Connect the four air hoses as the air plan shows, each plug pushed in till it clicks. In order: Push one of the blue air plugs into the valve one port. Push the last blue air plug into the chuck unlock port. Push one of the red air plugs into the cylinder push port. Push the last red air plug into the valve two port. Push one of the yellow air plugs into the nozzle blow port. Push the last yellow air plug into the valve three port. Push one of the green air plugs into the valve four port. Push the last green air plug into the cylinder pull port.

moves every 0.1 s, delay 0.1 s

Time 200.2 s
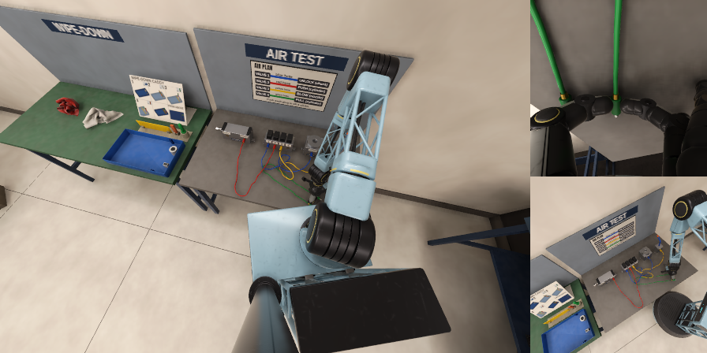C563 R582771351519598490564495577008t500480656i530615665m500512656r470606671e584592387

Rr500495502
R500501499499499501500i500492505r500497501
R500499499i500492505m500480488r500496501
R500494499
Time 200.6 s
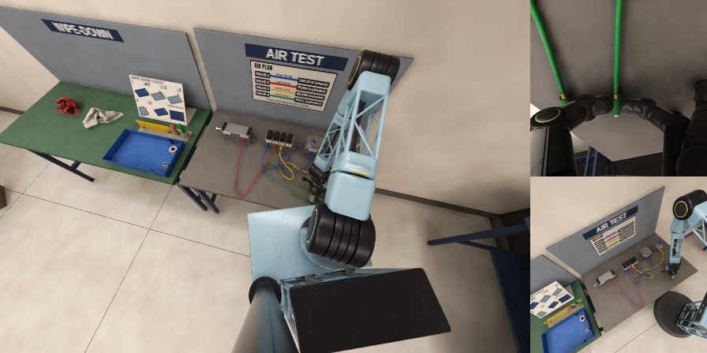C563 R582771351519598490564495577008t500481657i530613666m500512657r470598675e584592386

R499486499t500516491i500492505m500478486r500497501
R499475499i500492505
R500464501t500513493i500492505m500482490r500498501
R499454502500498501500t500509495i500491504m500487493r500496502
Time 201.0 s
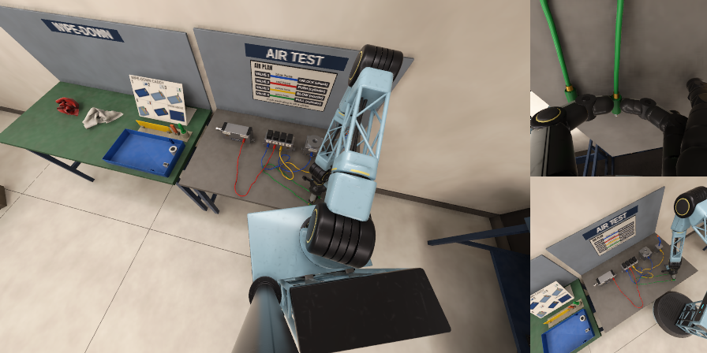C563 R581764351518598490563496578008t500481658i530604672m500512658r470594676e581582384

R496447506500496502500i500493503m500487493r500498501
R493445511501492503500t500508496m500488493
R490448516501488505500t500510495i500497501m500485491r500502499
R487455521502484506500t500512494i500498501m500483490
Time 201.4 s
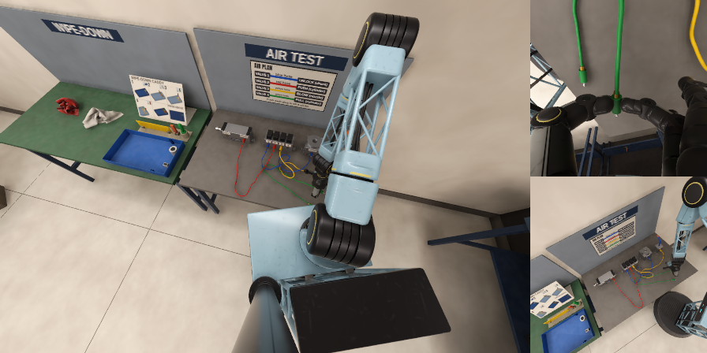C563 R580745353516598492559497581008t500481658i530596676m500512659r470592677e575563378

R486463524503482507500t500513493m500481488r500502499
R485471526504481506500t500515491m500479486
R485476526504481506500t500516489m500477484
R485480526505481506500i500501500
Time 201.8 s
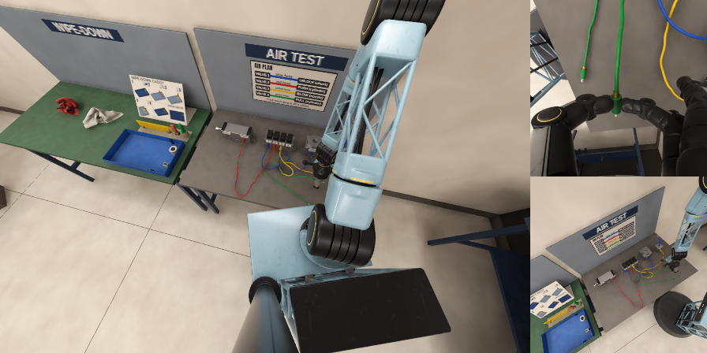C563 R575730363509600499538497593007t500481659i530594677m500512658r470594676e570545367

R485483526506481505500t500518489m500476484
R486486525508482504500
R485489525509482503500
R485491525509482503500e528498489
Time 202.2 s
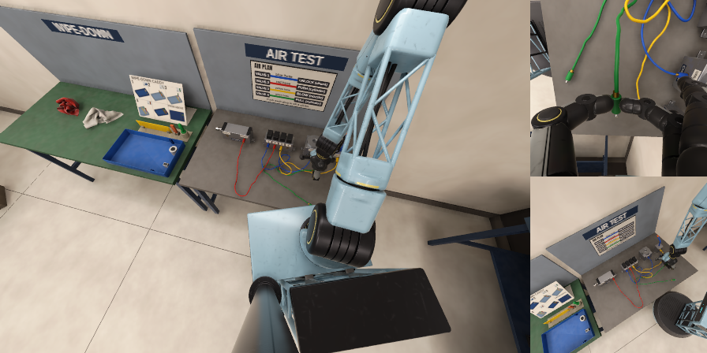C563 R568722373502600509512491599007t500481660i530595676m500511658r470594676e572538360

R485493525510482502500
R486496524511482501500
R485499523511482500500
R485501524511482500500
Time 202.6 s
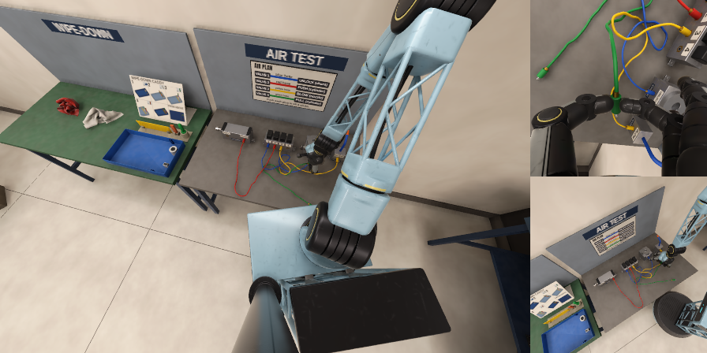C563 R562720383496598521487478597007t500481660i530595677m500511658r470594676e580538357

R485504525511483501500
R485508524511482502500
R486511524510482502500
R486514525509482503500
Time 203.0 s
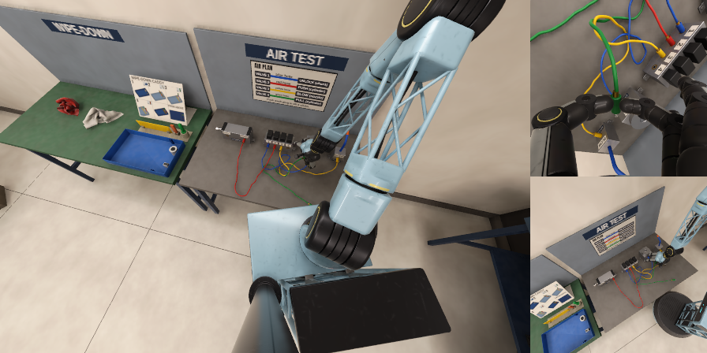C563 R556721393489594533464465586007t500481660i530595677m500511658r470594676e588543359

R485518525508482505500
R486522524507481506500
R487525523507481508500
R487527523506482509500
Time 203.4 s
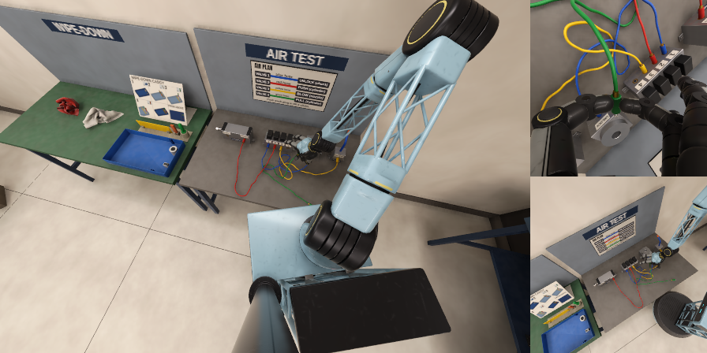C563 R549727404475589539445454570007t500481660i530595677m500511658r470594676e600556363

R488529522506483510500
R489528520506484509500t500519487m500478485
R490527517506486508500
R491525515506488507500
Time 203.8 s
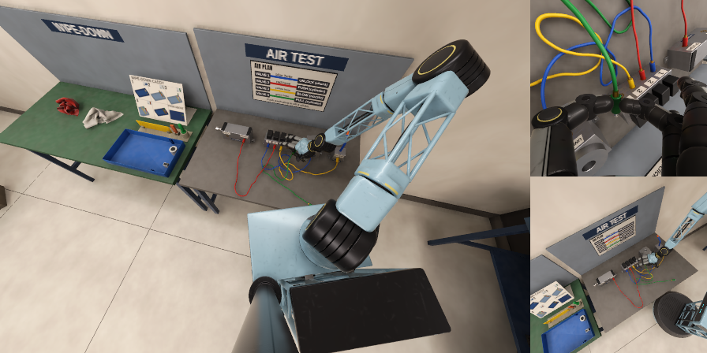C563 R543738413456582537436443551007t500481660i530595677m500511658r470594676e622579362

R491525513506490507500
R492525512507490506500
R493526512507491505500
R493528511508492504500
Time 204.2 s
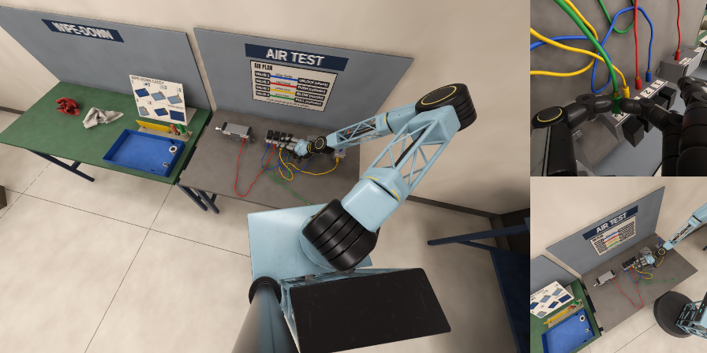C563 R539748419443574536434433533007t500481660i530595677m500511658r470594676e640610354

R493529509508493504500
R494527507507494503500
R495523505506495502500
R496514503505497501500
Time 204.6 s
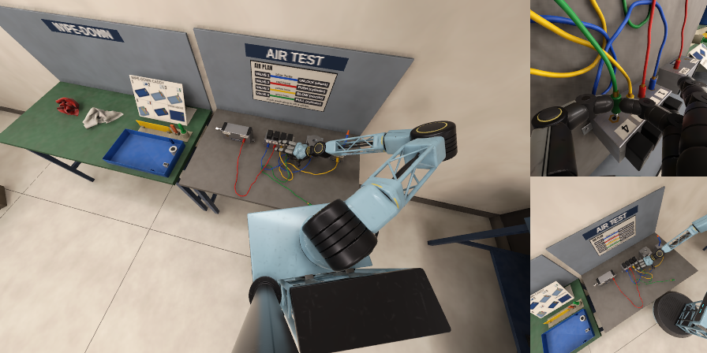C563 R537758423437568537434428521007t500481660i530595677m500511658r470594676e646630347

R498507501m500477487
hold
R500500500t500517490i500498500m500481490r500499501
Rt500514492i500497501m500486493r500497502
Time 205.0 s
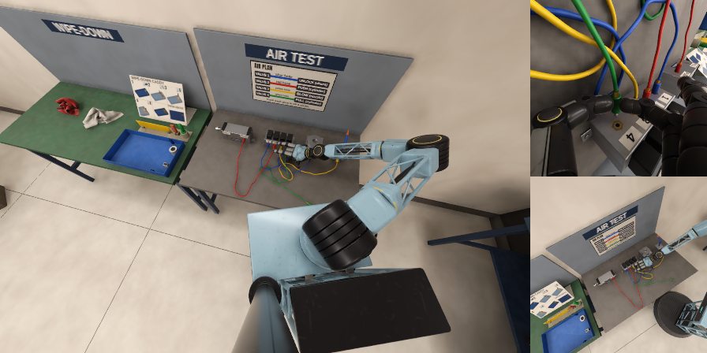C563 R536762424435566538434426516007t500481660i530595677m500511658r470594676e648639344

Ri500515492r500512494
Rt500513492i500515492r500515492
Ri500515492r500515492
Ri500514491r500514491
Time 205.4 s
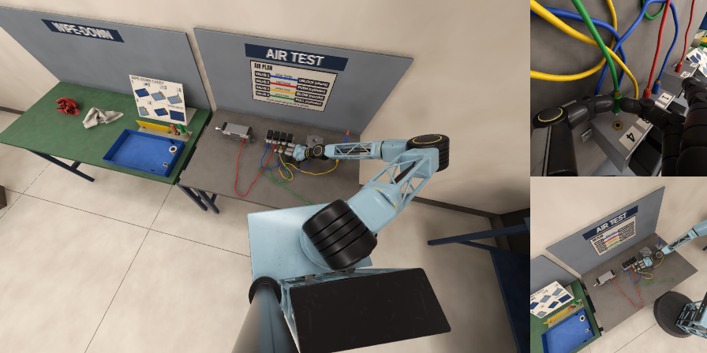C563 R536762424435566538434426516007t500481660i530606671m500511659r470604671e648639344

Ri500514490r500514490
Ri500513490r500514490
Ri500511491r500510492
Rr500508494
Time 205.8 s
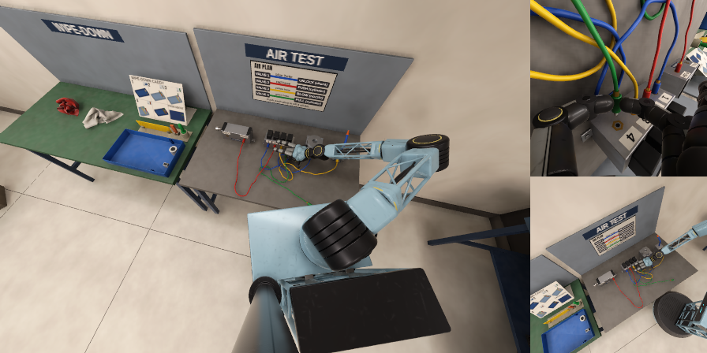C563 R536762424435566538434426516007t500481660i530619661m500511659r470619662e648639344

hold
hold
R500500501499501500500
R500499503
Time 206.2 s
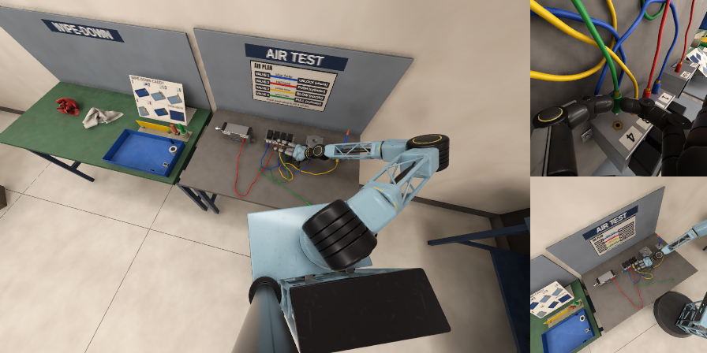C563 R536762424435566538434426516007t500481660i530626656m500511659r470626656e648639344

R500498505499501500500
R501498506499501500500
R502498506499501501500
R501498505499501501500
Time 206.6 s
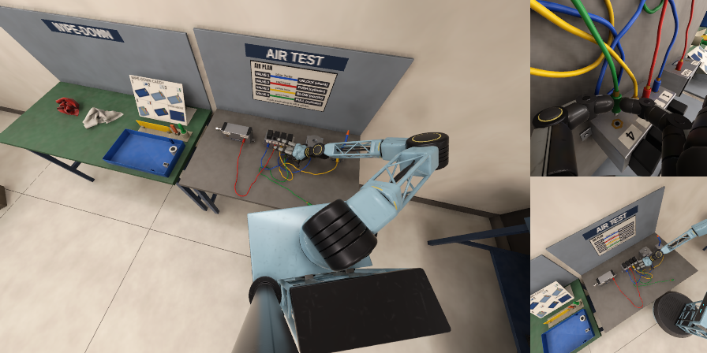C563 R536761426436567538435427518007t500481660i530626656m500511659r470626656e647638345

R501498505498501500500
R500498505
R501499506499501500500
R501499505
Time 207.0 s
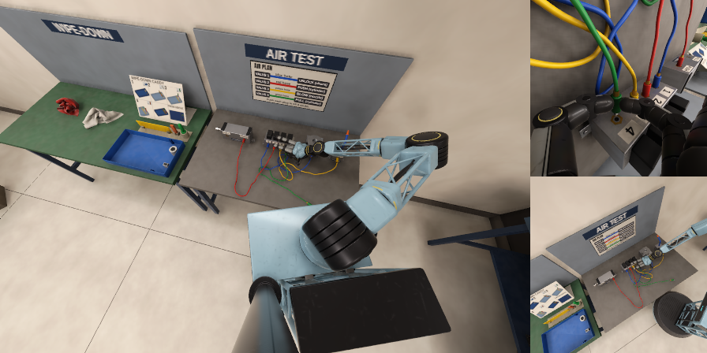C563 R537761428436567537435427520007t500481660i530626656m500511659r470626656e646637346

R502499506
R501500506
R502500507
R502500508
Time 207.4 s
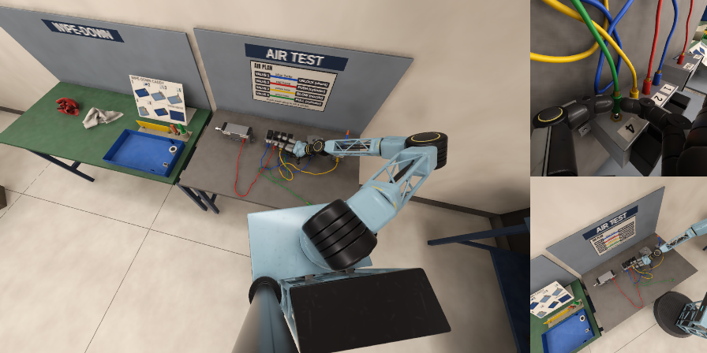C563 R537760430436567537435427521007t500481660i530626656m500511659r470626656e647638346

R502500508
R502500509
R503501509
R503501509
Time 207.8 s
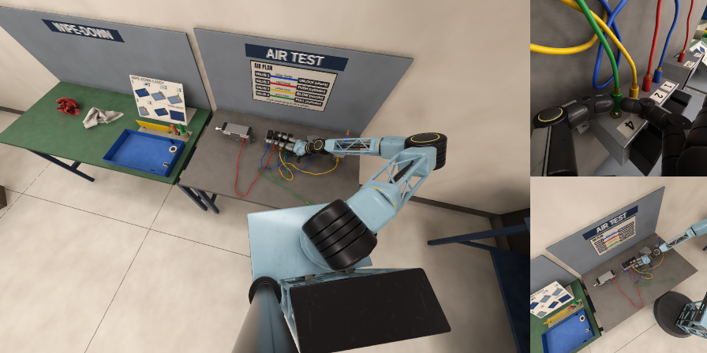C563 R538760432436567537435427521007t500481660i530626656m500511659r470626656e646639346

R503500510
R503500510
hold
R501501505
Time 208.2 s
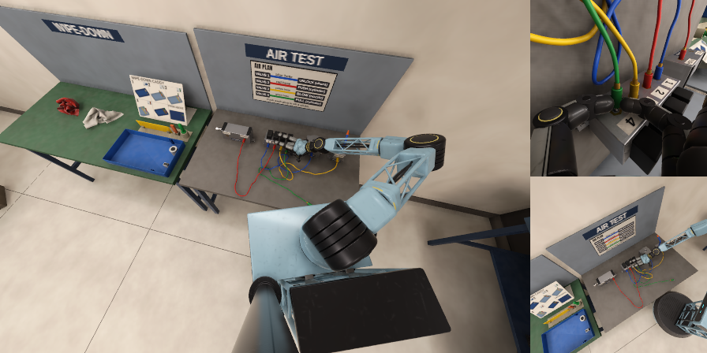C563 R538760434436567537435427521007t500481660i530626656m500512660r470626656e646640346

R500501502
hold
hold
Rt500507496m500491496
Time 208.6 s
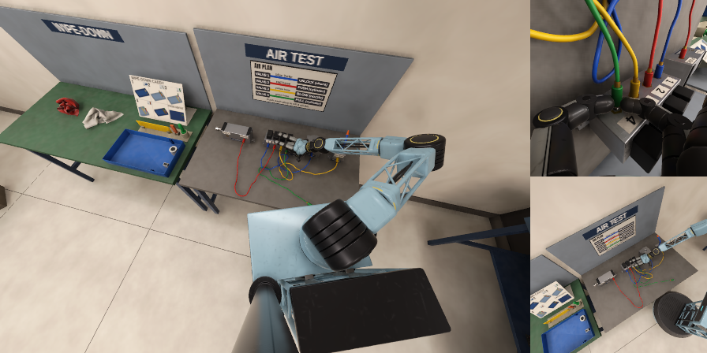C563 R538760434436567537435426521007t500481660i530626656m500512660r470626656e646640346

Rt500501500m500499500
R500501502499501500500t500499500m500501500
hold
R498501499t500498500m500501500
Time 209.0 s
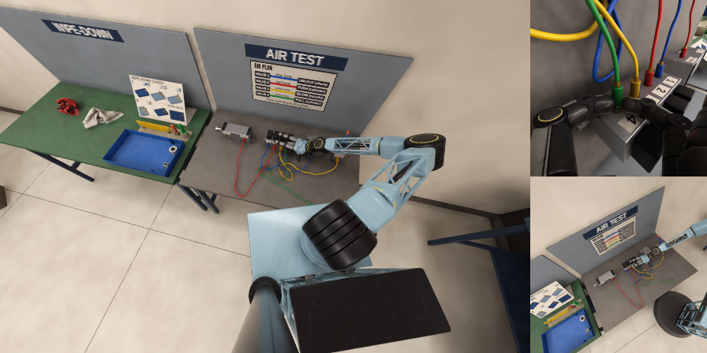C563 R539760434436567537436427522008t500481660i530626656m500513660r470626656e646640346

R497502495t500498500m500501500
R497503493t500494500m500505500
R497504494500499500500t500492499i500499501m500509500r500499501
R498503496t500492498m500510499
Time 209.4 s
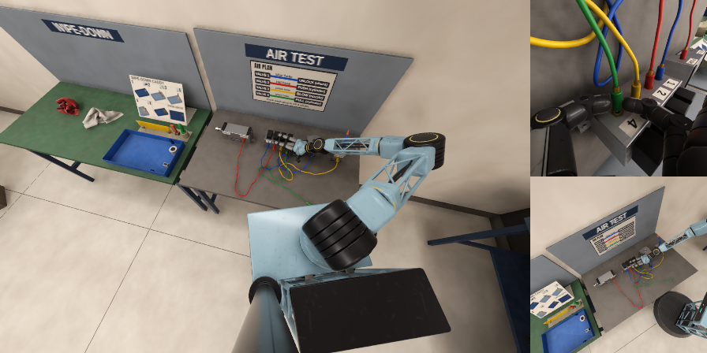C563 R538761432436567537436427522018t500476659i530626656m500517660r470626656e646640346

Rt500496498m500506500
Rt500501499i500499501m500502500
hold
Rt500503500
Rt500505500m500497500
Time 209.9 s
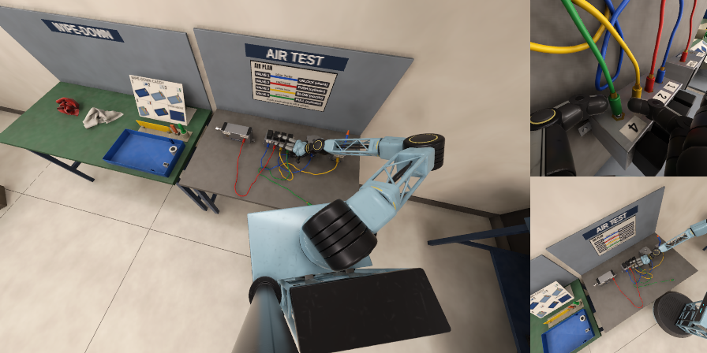C563 R537762432436567537435427521026t500474658i530625657m500523660r470625657e646640346

Rt500506500m500495500
R500499500
Rt500498500m500495500
R500499499m500495500
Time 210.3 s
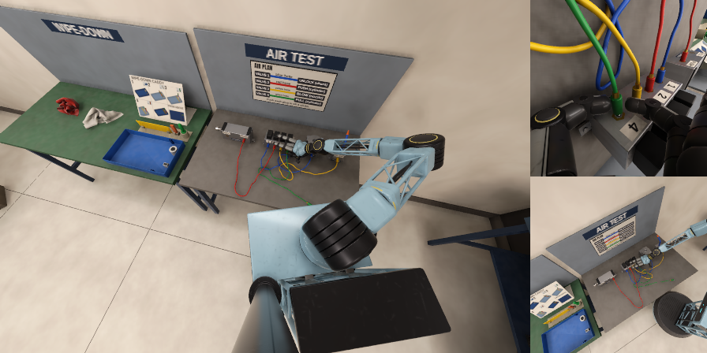C563 R538761432436567537435427521016t500478658i530625657m500518660r470625657e646640346

Rm500495500
Rm500495500
Rm500495500
Rm500495500
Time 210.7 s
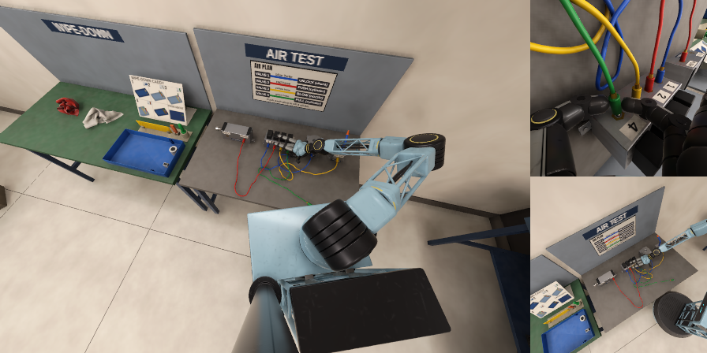C563 R538761432436567537435427521015t500475658i530625657m500513660r470625657e646640346

Rt500504499m500497498r500499501
Rt500511496i500497503m500489493r500494505
Rt500516492i500493506m500481486r500493506
R500500500501500500500t500517491i500491508m500478484r500493506
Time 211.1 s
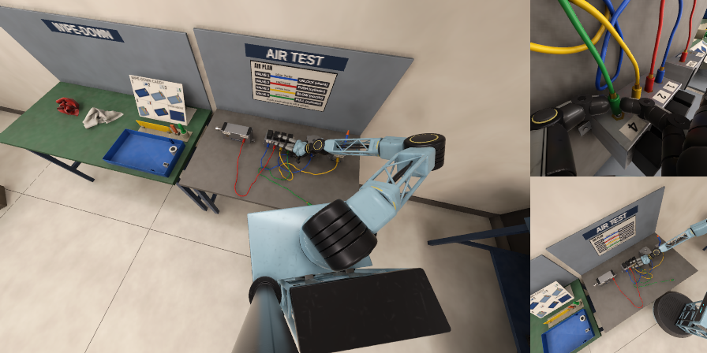C563 R538761432436567537435427521011t500477658i530624658m500511659r470622659e646640346

Rt500516492i500492507m500477485r500492506
Ri500492506r500492506
Ri500492506r500492506
Rr500492506
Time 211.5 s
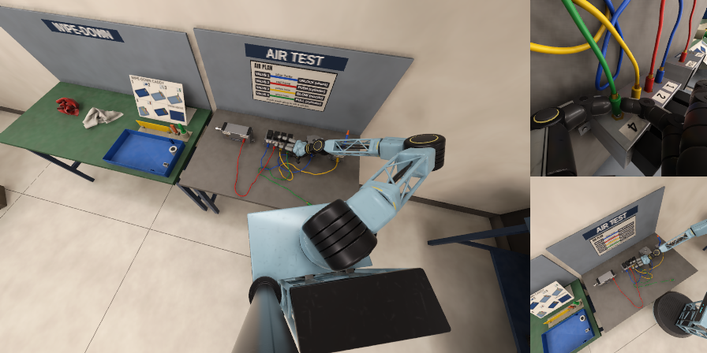C563 R537761432436567537435426521009t500479657i530612667m500511659r470616664e646640346

Ri500506496r500505496
Ri500505496r500512490
Ri500505496r500512489
Ri500506496r500510491
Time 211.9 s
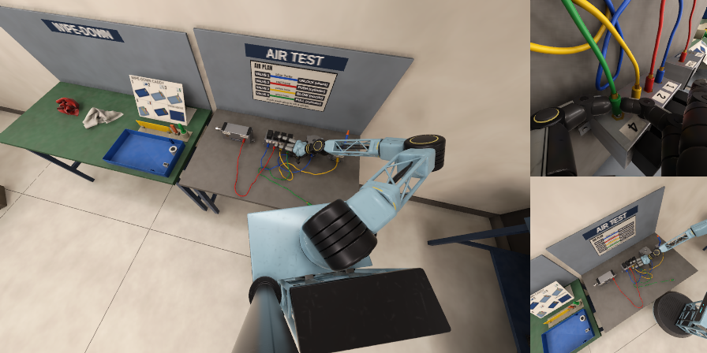C563 R537761431435567537436426521009t500479657i530611668m500511659r470623659e646641345

Ri500506496r500502498
Rr500498502
Ri500506495
hold
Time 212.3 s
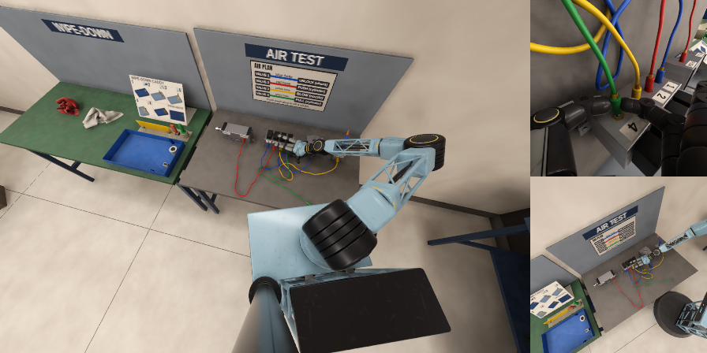C563 R538761431436567537435426521009t500479657i530615665m500511659r470627655e646640346

hold
hold
hold
Re499497502
Re498494504
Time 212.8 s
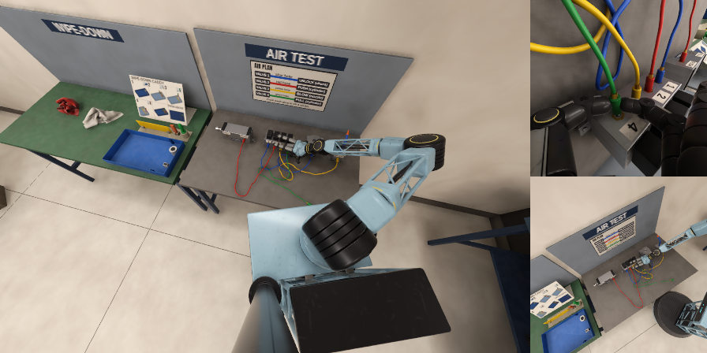C563 R538761432436567537435426521009t500479657i530618663m500511659r470626656e646640346

hold
R500500501e497495505
Re497495505
hold
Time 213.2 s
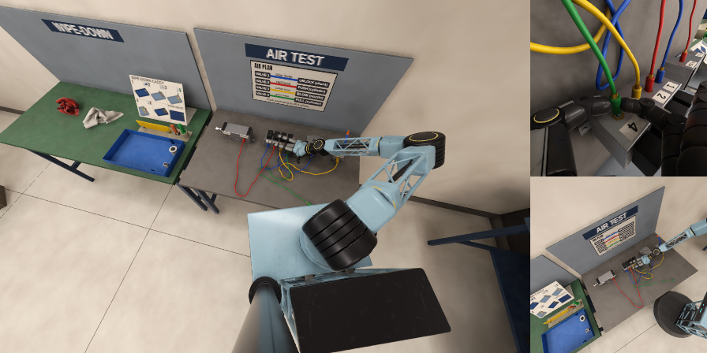C563 R538761432436567537435426521009t500479657i530618663m500511659r470626656e645638347

Re498494504
hold
hold
Re498496503
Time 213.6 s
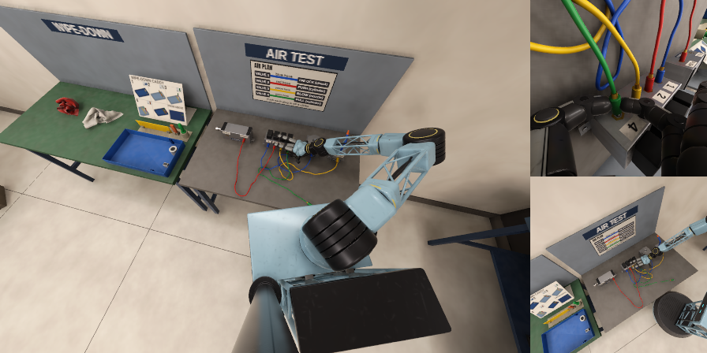C563 R537761432436567537436426521009t500479657i530618663m500511659r470626656e644636349

hold
hold
R501500500e498496503
hold
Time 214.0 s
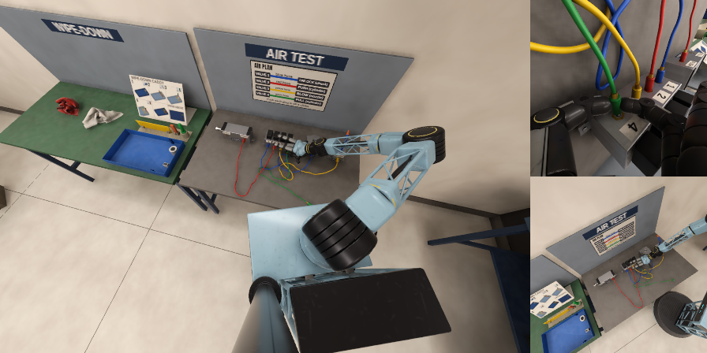C563 R538761432436567537435426521009t500479657i530618663m500511659r470626656e644635350

hold
Re498496503
hold
hold
